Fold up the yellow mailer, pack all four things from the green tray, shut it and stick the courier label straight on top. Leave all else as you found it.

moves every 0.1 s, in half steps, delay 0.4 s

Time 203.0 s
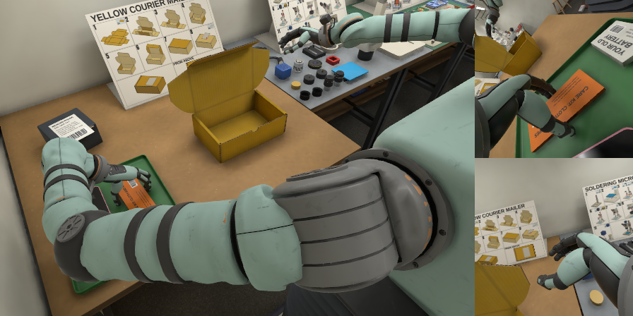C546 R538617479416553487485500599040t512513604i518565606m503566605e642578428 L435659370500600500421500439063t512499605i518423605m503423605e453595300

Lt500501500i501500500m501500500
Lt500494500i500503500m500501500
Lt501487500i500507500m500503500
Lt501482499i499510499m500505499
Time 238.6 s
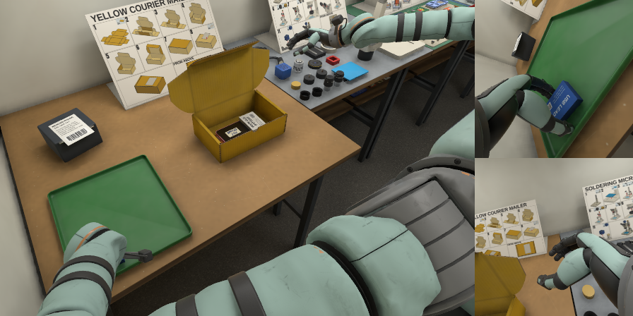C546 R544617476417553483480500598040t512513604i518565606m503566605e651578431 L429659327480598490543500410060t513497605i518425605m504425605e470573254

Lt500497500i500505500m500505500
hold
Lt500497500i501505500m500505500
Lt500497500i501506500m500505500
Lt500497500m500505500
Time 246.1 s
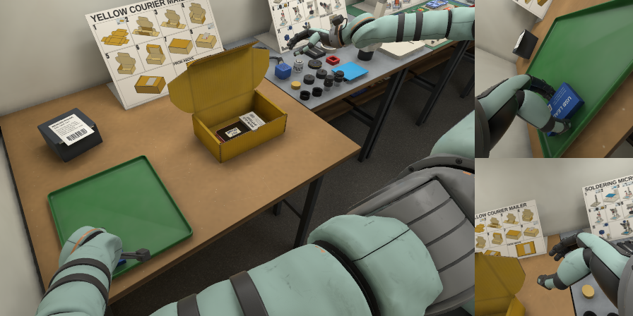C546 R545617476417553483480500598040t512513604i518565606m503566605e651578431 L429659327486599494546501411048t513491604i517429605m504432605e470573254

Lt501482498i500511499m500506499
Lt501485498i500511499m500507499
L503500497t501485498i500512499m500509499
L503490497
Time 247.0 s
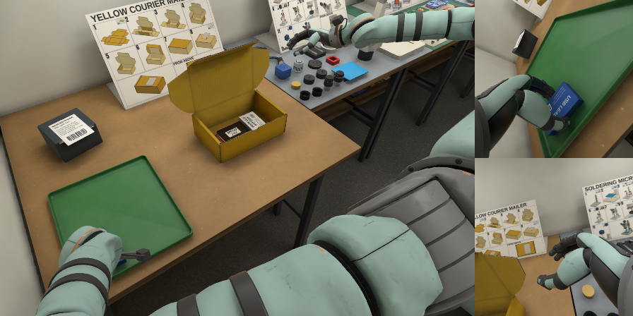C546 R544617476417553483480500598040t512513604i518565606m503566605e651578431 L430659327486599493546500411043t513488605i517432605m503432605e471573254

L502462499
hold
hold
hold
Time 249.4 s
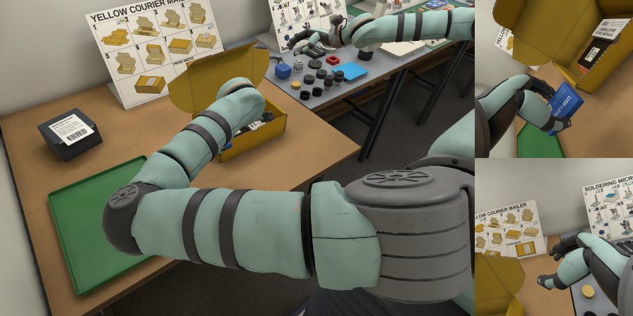C546 R545617476417553483480500598040t512513604i518565606m503566605e652578431 L487633391488599491554499416043t513488605i517433605m503433606e470588308

L520534574
L507558545
L496570522504500501500
L493570504
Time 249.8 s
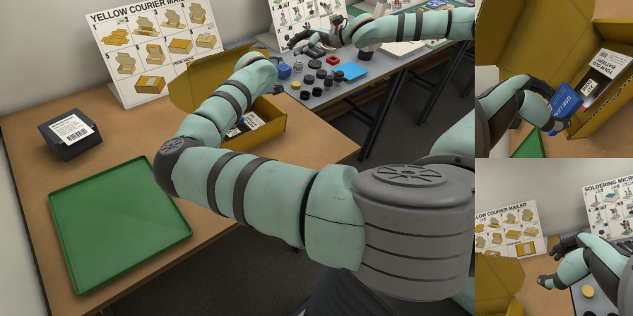C546 R545617476417553483480500598040t512513604i518565606m503566605e652578431 L495634415488599490555499417043t513488605i517433605m503433606e482589331

L492560498
L495544497e514514504
L497524495
hold
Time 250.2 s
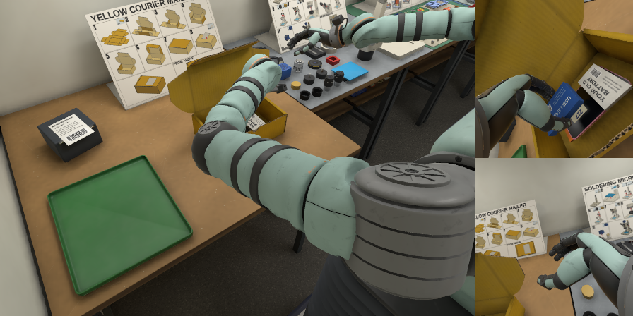C546 R545617477417553483480500598040t512513604i518565606m503566605e652578431 L498645428488599490556499417043t513488605i517433605m503433606e494593341

hold
hold
Lt500487498i500507499m500506498
Lt500496500i500502500m500502500
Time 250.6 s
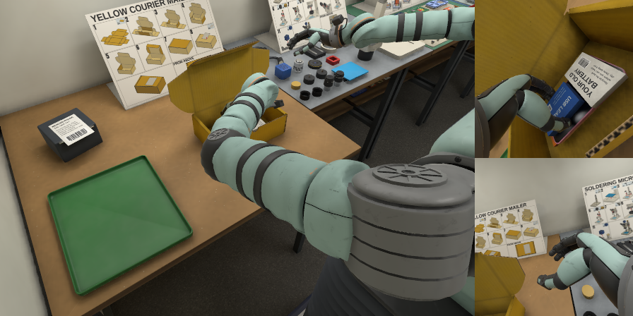C546 R545617476417553483480500598040t512513604i518565606m503566605e652578431 L498655428487599491556500417043t513488605i517433605m503433606e496596341

Lt500501500i500499500m500499500
Lt500501500i500498500m500498500
Lt500501500i500498500m500498500
Lt500502500i500497500m500497500
Lt500505500i500494500m500495500
Li500493500m500496500
Lt500503500i501493500
Li501498500
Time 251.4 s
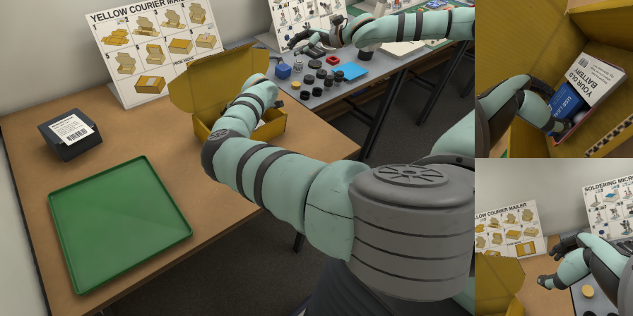C546 R545617476417553483480500598040t512513604i518565606m503566605e651578431 L498655428487599492555500417047t513491605i517431605m503431605e496596341

L499492496i501501500
L500466494t500499500i500502500
L496436491504504499500i500502500
L488414474513516491500
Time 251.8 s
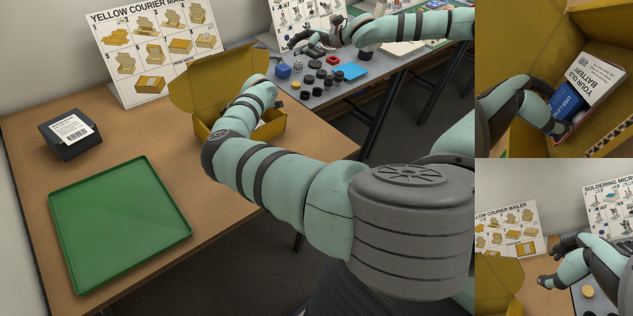C546 R545617477417553483480500598040t512513604i518565606m503566605e651578431 L498656428487599492556500417057t513495605i517425605m503427605e496597341

L477408455523526485500t500498500i500503500m500502500e413472423
L451420433525530490500t500493500i500505500m500503500
L429440417524532496500t500498500i500503500m500502500
L412460411523530500500t500495500i500504500m500502500
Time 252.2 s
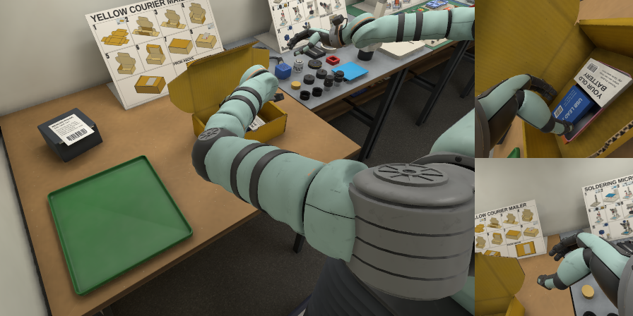C546 R545617477417553483480500598040t512513604i518565606m503566605e652578431 L497646427488599495553502415055t513495605i518426605m503427605e493594339

L404472409520526501500t501484498i500511499m500507499
L400478407520524503500t500496500i500504500m500505500
L407480415519524505500t500490499i500507500m500505500
L442486445514514504500t499505500i500497500m500501500
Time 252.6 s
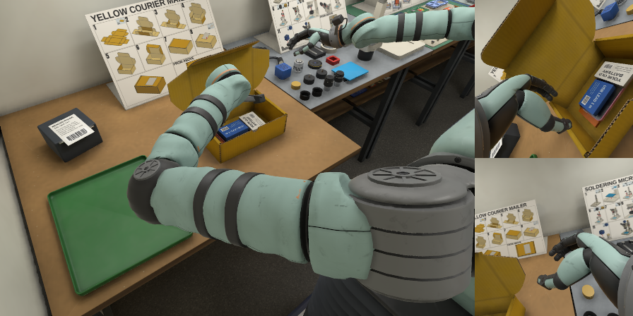C546 R545617476417553483480500598040t512513604i518565606m503566605e652578431 L485631413494599515533516407048t513491605i518430605m503429605e474589317

L478494480i500498500
hold
hold
hold
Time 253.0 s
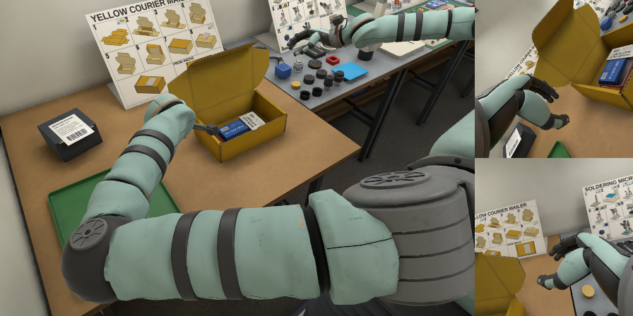C546 R545617476417553483480500598040t512513604i518565606m503566605e652578431 L465626395495595530516530406033t513482604i518438605m503435605e465582289

hold
L501498496
L501498496
hold
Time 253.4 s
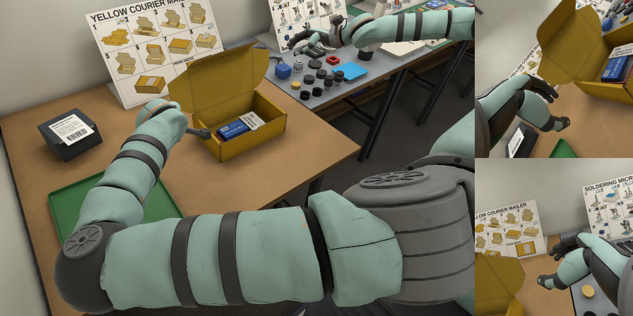C546 R545617476417553483480500598040t512513604i518565606m503566605e651578431 L464626394495595531515531406039t512486604i518435605m503435605e465581286

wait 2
L497490510503496495500
L486472536511484480500
L469452564521468458500e512540547
L450442578529454437500e524566558
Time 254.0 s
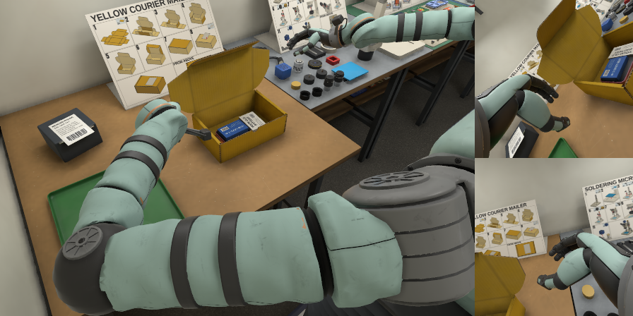C546 R545617476417553483480500598040t512513604i518565606m503566605e651578431 L464627394495595531515531406039t512487604i518435605m503435605e465581285

L438452570534446420500e533578563
L435474551532446409500e542578561
L440500530527452412500e544570553
L455516513520464431500e539554539
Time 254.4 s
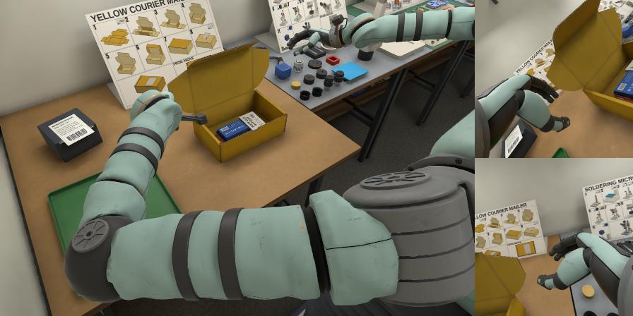C546 R545617476417553483480500598040t512513604i518565606m503566605e651578431 L461621402507592539533535412039t512487604i518435605m503435605e466585291

L475516502511478457500e525534523
L492506498505490483500
L499500498
hold
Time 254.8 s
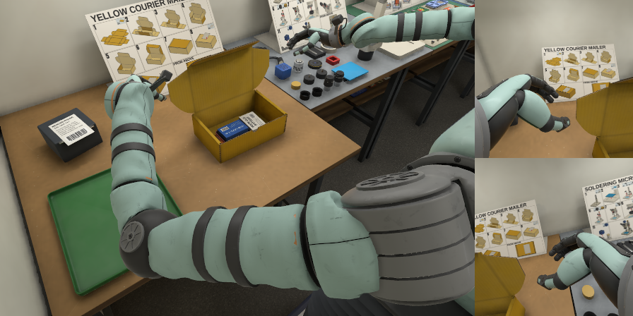C546 R545617476417553483480500598040t512513604i518565606m503566605e652578431 L448614415539565565579513440039t512487604i518435605m503434605e474600303

hold
hold
R493494496502500501500
R477488494506498502500e482524499
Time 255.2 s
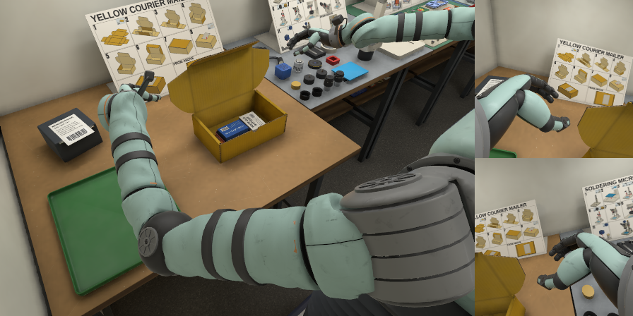C546 R545617476417553483480500598040t512513604i518565606m503566605e652578431 L445617416544553572585500448039t512487604i518435605m503434605e477604305

R459482491508498502500e470546496
R451476489508500502500e461564492
R458478495506502502500e457578482
R474484504503504503500e458586472
R494496509499506502500e460586465
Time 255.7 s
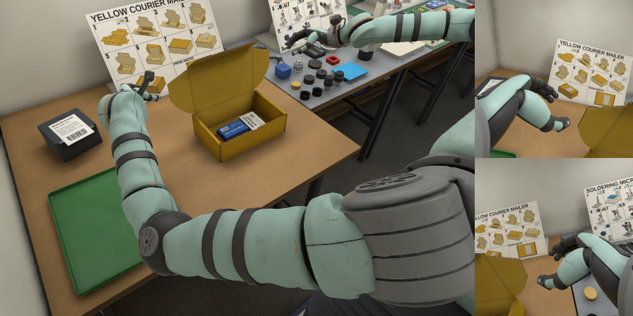C546 R542616476417553483479498598040t512513604i518565606m503566605e650580431 L445617416544553572586500448039t512487604i518435605m503434605e477604305

R513512514494508498500e465580462
R523522514492506498500e472566464
R522520510494504500500e479548470
R514512504e486526482 L502496499
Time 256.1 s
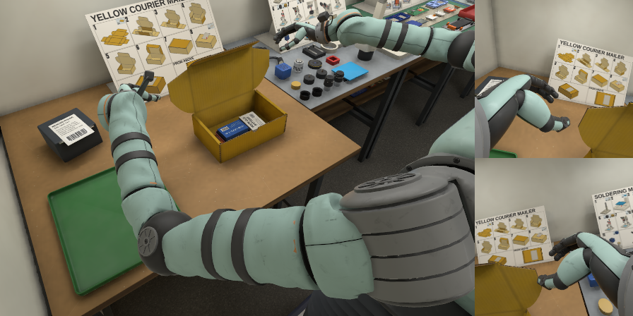C546 R533612476416553486480494598040t512513604i518565606m503566605e642596427 L445617416544553572586500448039t512487604i518435605m503434605e477604305

R504502499500502500500e491508494
hold
R501496498
hold
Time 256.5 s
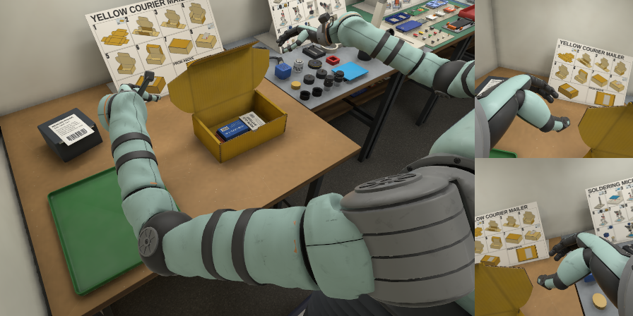C546 R537616479416553486484500599040t512513604i518565606m503566605e637610420 L445617416544553572586500448039t512487604i518435605m503434605e477604305

hold
hold
R503494497
hold
R503496497
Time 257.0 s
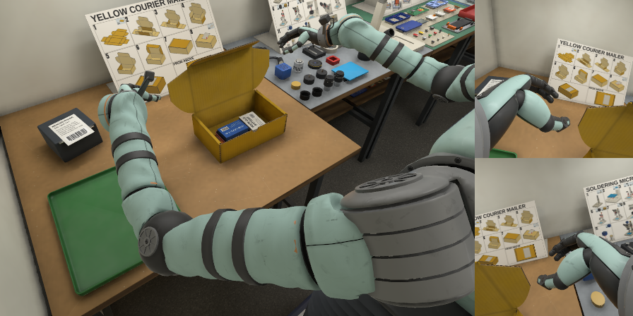C546 R537617479416553487485500599040t512513604i518565606m503566605e636611419 L445617416544553572586500448039t512487604i518435605m503434605e477604305

hold
hold
R485502488500494500500t500501500m500499500 L518502511500506500500t500499500i500501500m500501500
R467506477500486500500t500502500i500498500m500498500 L535506524500512500500t501496500i500502500
R460508473500484500500t501506500i499496499 L540508527502514501500t500498500m500502500
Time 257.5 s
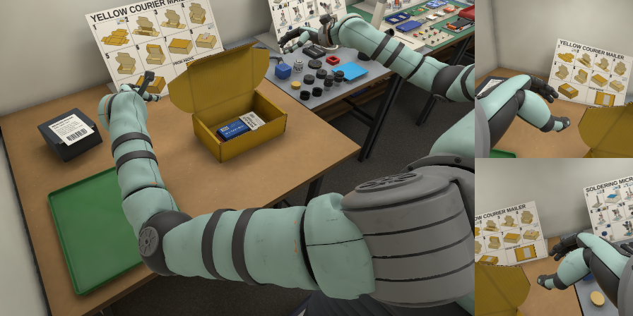C546 R538617479416553487485500599040t512513604i518565606m503566605e637611418 L445617416544553572586500448039t512487604i518435605m503434605e477604305

R460506473500486500500t500502500i500498500m500498500 L540508527502514501500t501493500i500504500m500502500
R462506471500486500500t500505500i500496500m500498500 L540506527499514502500t500500501i500501500
R466506472500486500500t500499500i500500501m500499500 L539506525499514502500t500493500i500504500m500502500
R480502482500490500500i500501500 L524502512t500502500i500499500m500501500
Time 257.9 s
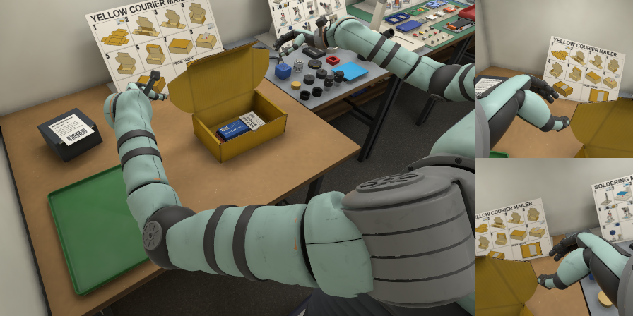C546 R534618476417553483479500598039t513514604i518565606m503565605e635611419 L449618419547553570583500444038t512486604i518436605m503435605e478604308

R493498494t500501500i500497500m500498500 L510498503500502500500t500498500i500502500m500502500
Rt500504500i500493499m500495500 Lt500496500i500504500m500504500
Ri500494500 Lt500496500i500504500m500504500
Rt500504500i500494500m500495500 Lt500496500i500504500m500504500
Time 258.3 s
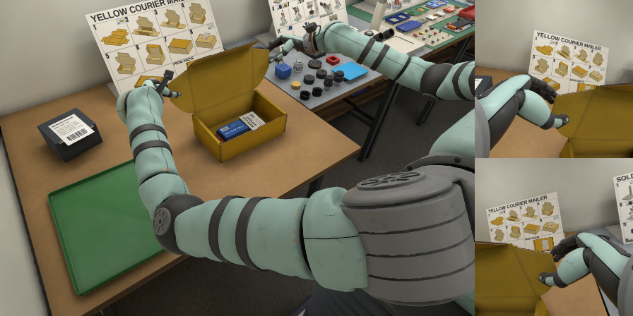C546 R525620470420553473468500595032t513517604i518562606m504563605e629611419 L458620426555553565576501435030t513481605i518439605m503437605e480605313

Rt500504500i500495500m500495500 Lt500496500i500504500m500504500
Rt500504500i500494500m500495500 Li500504500m500504500
Rt500504500i500494500m500495500 Lt500496500i500504500m500504500
Rt500504500i500494500m500495500 Lt500496500i500504500m500504500
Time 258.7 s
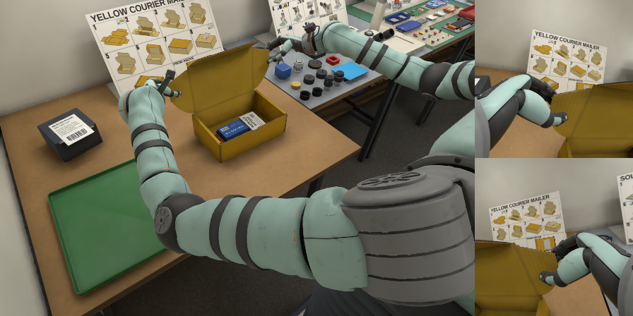C546 R524620470420553472467500594025t513520604i518556605m504558605e628610419 L458620426555553564576501435024t513478604i518442605m503441605e481605314

Rt500504500i500494500m500495500 Lt500496500i500504500m500504500
Rt500504500i500493500m500495500 Lt500496500i500504500m500505500
Rt500505500i500494499m500495500 Lt500496500i500504500m500505500
Rt500505500i500499499m500495500 Lt500496500i500504500m500505500
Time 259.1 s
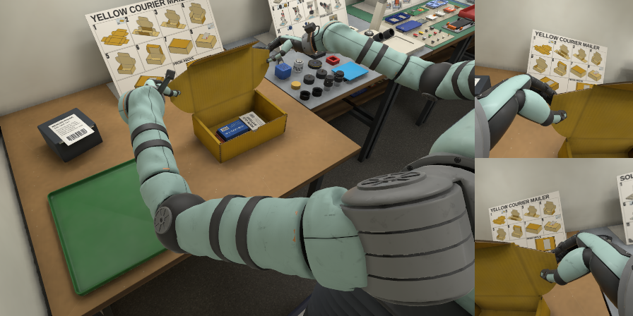C546 R524620470420553472467500594015t513524604i518550606m504553605e628610419 L458621426555553564576500435015t513474604i518447605m503446605e481605314

Rt499505500m500495500 Lt500496500i500505500m500505500
Rt499505500m500496500 Lt499496500i500505500m500505500
Rt500508497i499494498m500498498 Lt499498500i500505500m500500499
Rt503522489i498483493m500493495 Lt501492497i499504498m500503498
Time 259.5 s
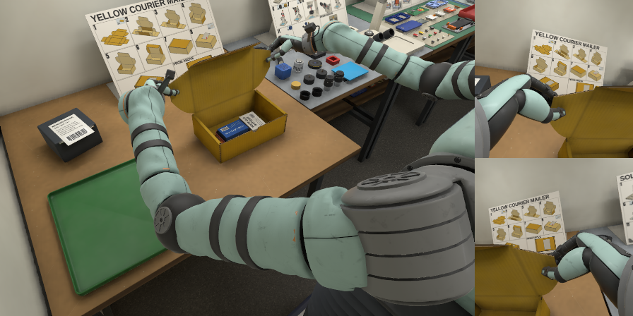C546 R524620470420553472467500594004t513529605i518544606m504547605e628610419 L458621426555553565576500435006t513470605i518451605m503451605e481605314

Rt505534478i497475486m501487491 Lt503476489i499514493m501507496
Rt506536476i497474484m501486491 Lt505464477i498522486m501513493
R503496497500504500500t506535477 L503496497500498500500t506463475i497524485m501514493
R505496489500516500500t506534478i497474484 L506494491500486500500m500514492
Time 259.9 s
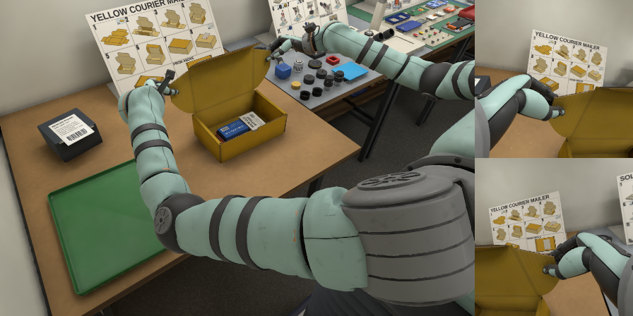C546 R524620470420553472467500594000t513532605i518544605m503545606e628610419 L458620426555553565576501435001t513468605i518455606m503453605e481605314

R507496483501528498500m501486492 L512496487500472500500i496524485
R507496481501534498500 L515496483500464500500m501515492
R506496479500536500500 L517496484500464500500
R506496470500538500500 L525496484502464501500
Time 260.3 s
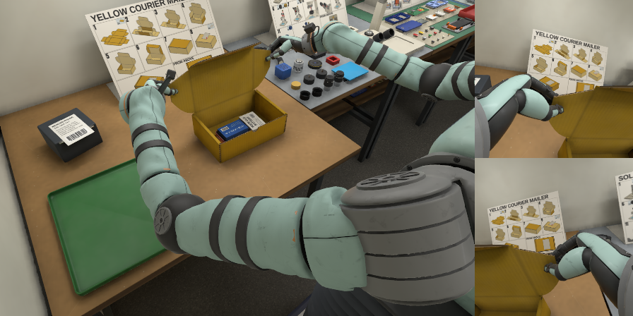C546 R524620470419553474470500595000t513534603i518543605m504545605e628611419 L459621426554553565577500437000t513464604i518456605m504454605e481605314

R506494462500538500500 L536496483502462501500
R500494454499538502500t508534478m502484490 L545494485502462499500t509466477i497525484m500517490
R491494448501536502500 L552494491502464499500
R482496450500536500500e446518453 L554496500500464500500t509468478
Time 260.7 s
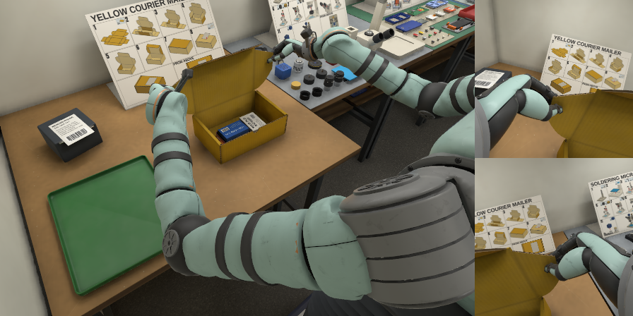C546 R526620466416554496495500600000t511534603i518542605m503545605e627619412 L461620423535554577591500459000t511463603i518456605m505453606e484612309

R477498455500536500500i497472482m502487492e453502473 L550498505500464500500e568524541
R473500454502532501500e453498475 L554502508502468499500i497527483m502514492e551512534
R474504450501528502500m501490494e451502464 L558506509502472499500e542506528
R483514448501518504500e473510460 L554514498502482501500t506464476m502511493e528510510
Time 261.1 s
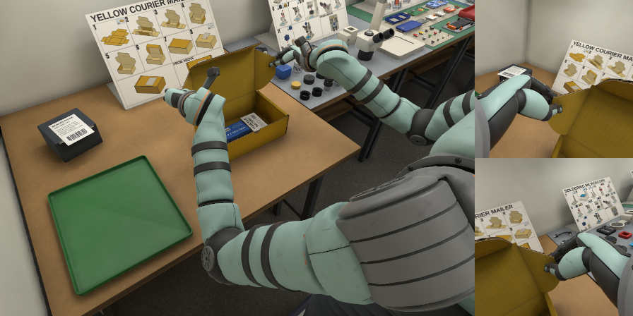C546 R526620458418553520524500597000t513534603i518543605m503543604e618629397 L468620419511553584599501487000t512463603i518455605m503454605e498624310

R493524447501506504500 L547526486504494501500e521516485
R503534451501498504500 L543538478506502500500e518522470
R507542456500494506500t501535478m499487493 L537546477505504497500e514522462
R508550463500494506500t502535476i497470482 L530554481505506497500t503465477
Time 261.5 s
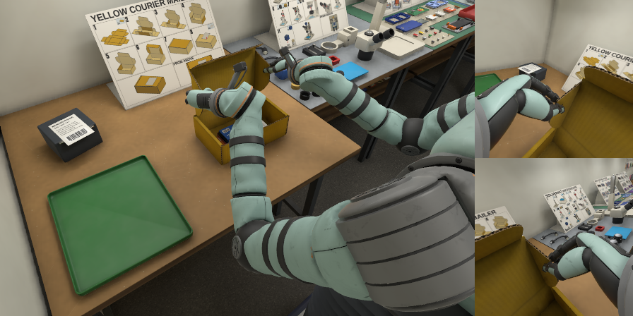C546 R523620450425552541548500588000t516533604i518544606m504543604e609630390 L477620420490551585599501512000t515465604i518454605m502456604e510628317

R508556471500492506500 L523556483505508497500
R512556485498486506500 L509558482505512495500
R518550496498482506500t501527485i498476488m501490495 L498554483505518495500t502467478m504513493
R511532499t500510496i499491497m501496498 L498536491t501467479i497531481
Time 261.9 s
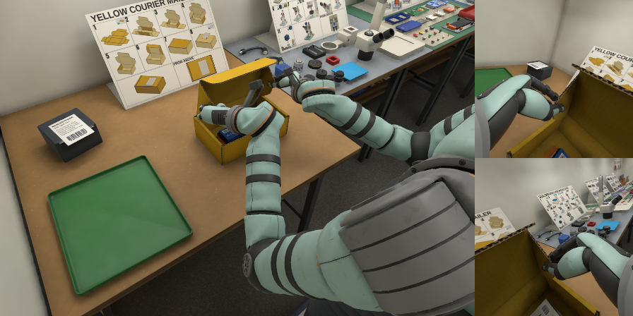C546 R526627441425547546551498586000t516534603i518546606m505545605e612634383 L484627413485546587599502516000t516464603i518452606m501456604e515633310

R501514498496492501500t501500500i500501500m500500499
Rt500499500i500502500m499501499e511498513
Ri500502500m499502500
R498500499t500499499i500502499m500503500 Lm504514492
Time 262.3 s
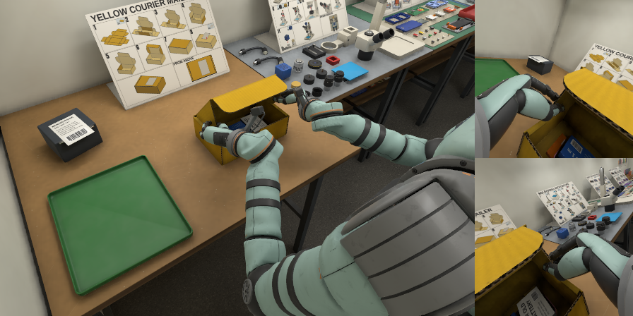C546 R530637439420542543547498589000t516533603i518546606m504545605e622638380 L485637409490540591599502510000t516464603i519452606m501455605e514636300

Rt499495500i500507499m500506500
Rt497487500i500514498m500511500
Rt496484501m500511501
Ri500506500 Lt500466478
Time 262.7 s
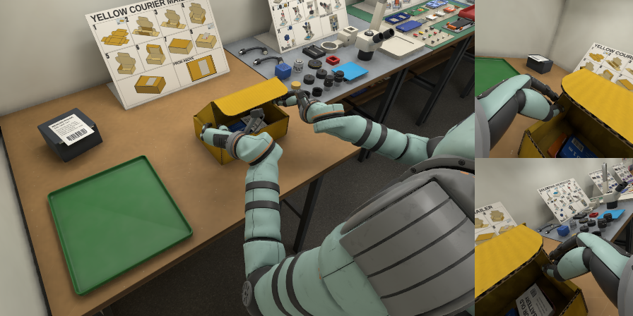C546 R530638439419542541545500589004t517531604i518549607m503546605e624638382 L485637408490541591599502510000t516465603i518453605m501455605e514637299

Rt498497500
Rt499502500
Rm500501500
Ri500499500
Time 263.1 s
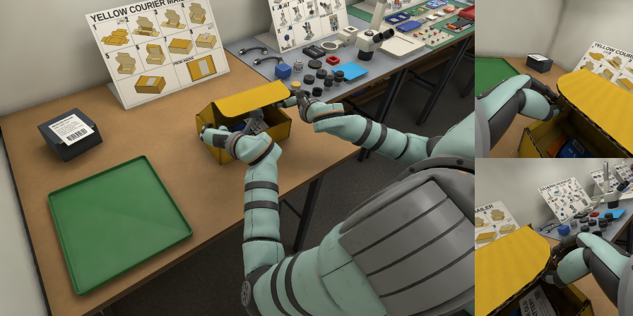C546 R530638439419543540544500590028t514519604i518561605m503557605e624638382 L485638409491541591600501509000t516465603i518454605m502455605e514637299

R503496495m500501500
R516494479500496500500
R530490466501492498500t500498500i500502500m500503500
R538480473508484494500 Lt499465478i498528483
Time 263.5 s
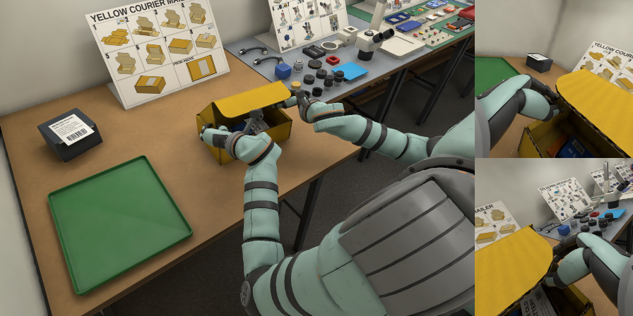C546 R530638438419543540544500590029t513518604i518560605m503559605e624638382 L485638409491541591600501509000t515465604i518455605m502456605e514636299

R542474490515474491500t500497501i500503500e577488539
R543468509521464489500t500496501i500504500m500504500e595466573
R542462528526456488500i500503500m500502500e599442594
R534458536518452488500t501495500i500506500m500506500e594418607
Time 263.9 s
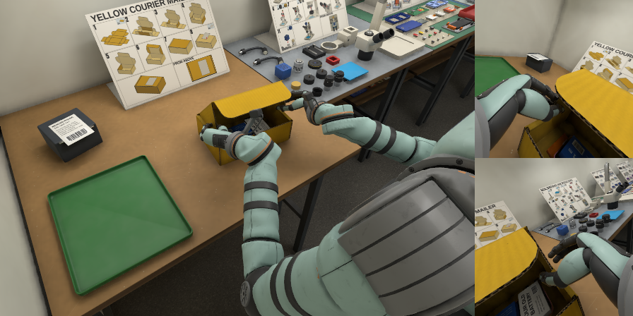C546 R534637434418544536540499592030t513518604i518561605m503561605e629639380 L485638409491541591600501509000t515465604i518455605m502456605e514636299

R524456535504452486500t500499500i500501500m500501500e574396613
R508458533481458485500t500494500i500506500m500506500e542384608
R492464529463468484500t500499500i500501500m500501500e511382600
R483468525455474482500t500493500i500507500m500507500
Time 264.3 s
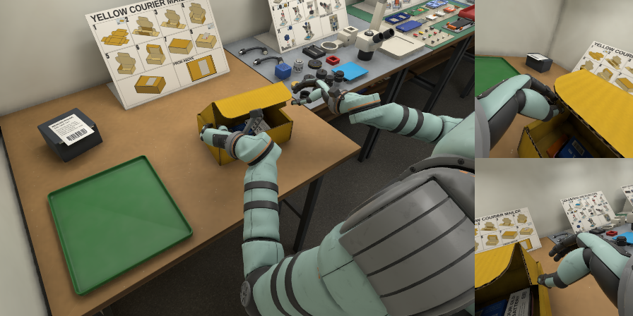C546 R543630436414546519512481598038t512514605i518565605m503565606e648632393 L485638409491541591600501509000t514465604i517455605m502456605e514636299

R482470522451476481500t500498500i500502500m500502500
R482470522451478481500t500493500i500507500m500507500
R481470524451478481500t500497500i500503500m500503500
R479470523451478483500t500492500i500508500m500508500
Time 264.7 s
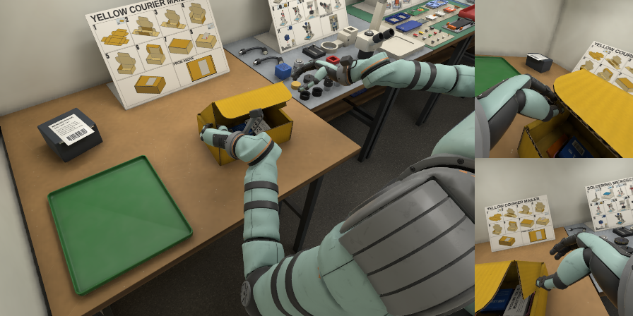C546 R544623442418556486482499598046t513510605i518569606m503569606e657609416 L485638409491541591600501509000t514465604i517455605m502456605e513636299

R476470521453478483500t500496500i500504500m500504500e434468522 Lt499465478i498528482m502514492
R463472509455478484500t500492500i500508500m500508500
R448476493460480485500t500495499
R434484466482486491500 Lm501513493
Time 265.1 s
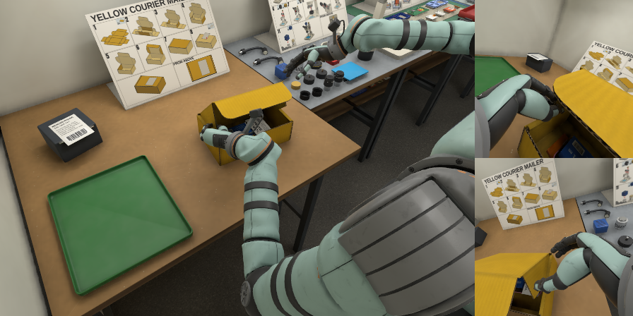C546 R540618445431555452469537587058t513504605i518575606m503575606e651587429 L485638409491541591600501509000t514465604i517455605m502456605e514637299

R427494446501492498500
R426500437510496503500t500499500
R429502440512498503500
R456502462
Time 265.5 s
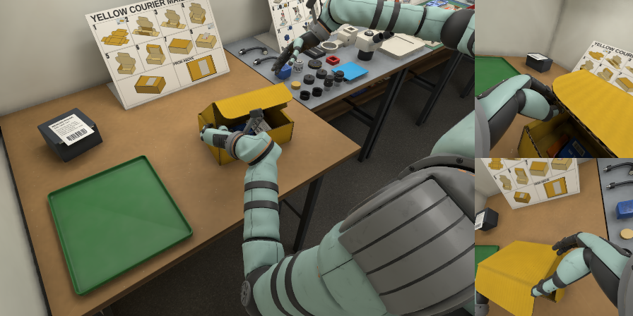C546 R531613445446542427462565566073t512497605i518583606m503582606e635583432 L485638409491541591600501509000t514466604i518455605m504456605e514637299

R487498486502500501500
R501496498
hold
hold
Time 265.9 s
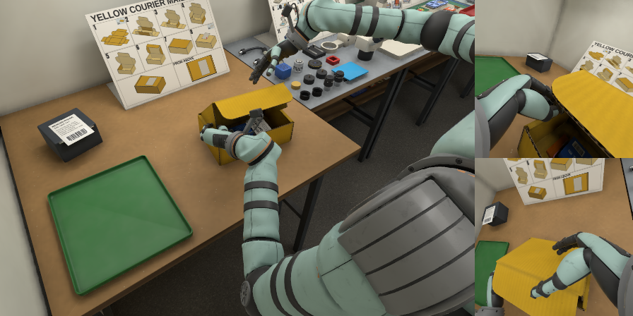C546 R516614433449546428459561568075t512495605i518584606m503583606e622583431 L485638409492541591600501509000t513466604i518455605m503456605e514637299

hold
R501498498
R500498500
hold
R501498498
hold
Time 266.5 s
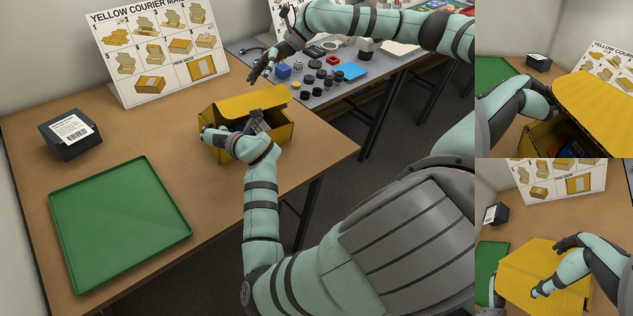C546 R515614432448546428460561568075t512495605i518584606m503583606e620583431 L485638409492541591600501509000t513466604i518455605m503456605e514637299

hold
R496506476516504502500t500502500
R493514455530508506500t500508501i499495501m500498500
R494514445535508507500t500502500i500499500m500500499
R494516445535508507500t500509501i500494501m500497500
R492516452535506507500t500497499i500501499m500499500
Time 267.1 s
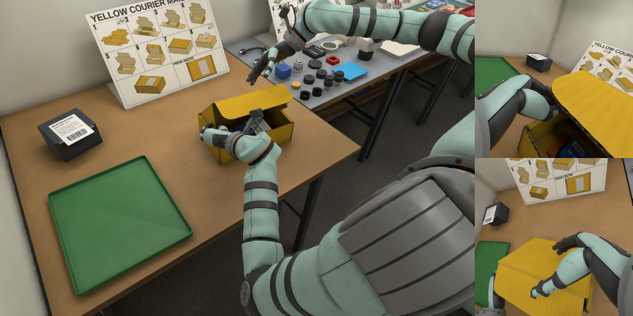C546 R515614432448546428460561568075t512495605i518584606m503583606e620583431 L485638409492541591600501509000t513466604i518455605m503456605e514637299

R494514461535504509500t500503500i500499500m500497500
R496512474535504509500t501515500i499491501m500493500
R500514485535502509500t501524499i499485501m500489500
R500514492534500511500t501522499
